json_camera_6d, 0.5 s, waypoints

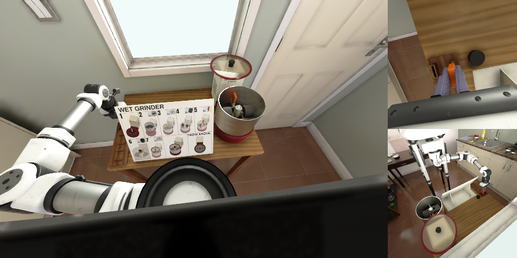R -392 -61 725, -2 38 92, 99 -10 6, 13. Base. Head -6 58. Camera 1432, 0 -53 -85
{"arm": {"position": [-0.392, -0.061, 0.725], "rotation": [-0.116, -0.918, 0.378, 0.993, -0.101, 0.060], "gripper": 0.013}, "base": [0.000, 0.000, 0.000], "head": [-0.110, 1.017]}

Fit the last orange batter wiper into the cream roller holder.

{"arm": {"position": [-0.385, -0.112, 0.650], "rotation": [-0.117, -0.918, 0.378, 0.993, -0.103, 0.057], "gripper": 0.000}, "base": [0.000, 0.000, 0.000], "head": [-0.110, 1.016]}
